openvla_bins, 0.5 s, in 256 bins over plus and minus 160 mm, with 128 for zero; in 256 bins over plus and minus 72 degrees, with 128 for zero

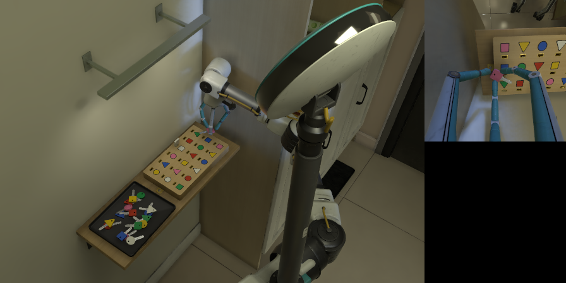R -2 -51 1986, -8 68 73, -93 22 -30, 28, tips 0 -19 199, 18 10 199, -18 10 200. Base. Camera 1514, 3 -67 -74

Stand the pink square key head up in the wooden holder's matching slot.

126 130 122 129 124 123 35 128 128 128 128 128 128 128 128 128 128 128 128
